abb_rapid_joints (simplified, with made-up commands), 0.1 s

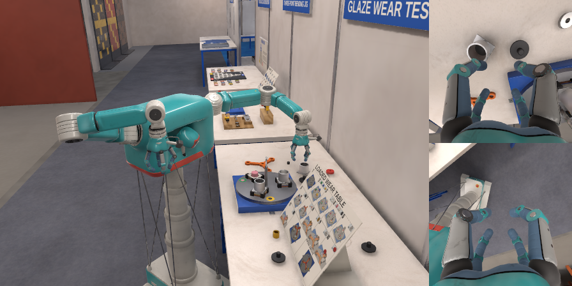R joints 107 91 -81 120 -62 96 -10, 347 -334 333, -1 0 -100, -48 -88 0, 44, tips 0 -29 123, 29 0 123, 0 29 123, -29 0 123. L joints 64 78 -70 89 -87 80 10, 472 460 119, -1 0 -100, 97 -25 -1, 64, tips 0 39 123, 38 0 123, 0 -38 123, -39 0 123. Torso joints 494. Base. Camera 1278 -1030 897, -63 67 -38, 74 67 -4
T_ROB_R: MoveAbsJ [106.5,91.2,-80.7,120.2,-61.6,95.5,-9.7], v10, fine, tool0;
T_ROB_R: g_MoveTo 44.3;
T_ROB_R: Set_thumb [0.0,-29.0,122.9];
T_ROB_R: Set_index [28.9,0.0,122.9];
T_ROB_R: Set_middle [0.0,28.7,123.0];
T_ROB_R: Set_ring [-28.7,0.0,122.8];
T_ROB_L: MoveAbsJ [64.5,78.5,-70.0,88.9,-86.6,79.8,9.6], v10, fine, tool0;
T_ROB_L: g_MoveTo 63.7;
T_ROB_L: Set_thumb [0.0,38.7,123.0];
T_ROB_L: Set_index [38.4,0.0,123.4];
T_ROB_L: Set_middle [0.0,-38.4,122.8];
T_ROB_L: Set_ring [-38.8,0.0,123.1];
Set_torso [494.2];
Set_base [0.0,0.0,0.0];

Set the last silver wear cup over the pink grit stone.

T_ROB_R: Set_thumb [0.0,-28.7,123.0];
T_ROB_R: Set_index [28.8,0.0,122.9];
T_ROB_R: Set_middle [0.0,29.0,123.1];
T_ROB_R: Set_ring [-29.1,0.0,122.9];
T_ROB_L: MoveAbsJ [60.8,80.3,-70.1,84.4,-86.1,76.6,9.4], v400, fine, tool0;
T_ROB_L: g_MoveTo 63.8;
T_ROB_L: Set_thumb [0.0,38.9,123.1];
T_ROB_L: Set_index [38.6,0.0,123.4];
T_ROB_L: Set_middle [0.0,-38.6,122.8];
T_ROB_L: Set_ring [-38.9,0.0,123.0];
Set_base [-0.1,0.0,0.0];
